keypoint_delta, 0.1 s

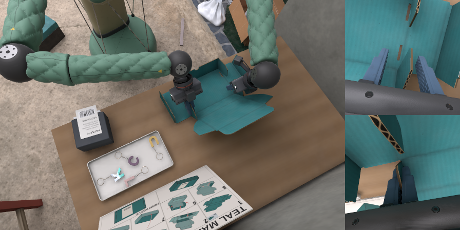R 94 809 302, 26 83 -49, 88 0 48, 2. L 277 806 418, -17 93 32, 88 0 47, 45. Base. Camera 849, 2 94 33, 100 -2 0

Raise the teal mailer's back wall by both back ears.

R500501501505499500497499496 L500500500500500500500500500 B500500500
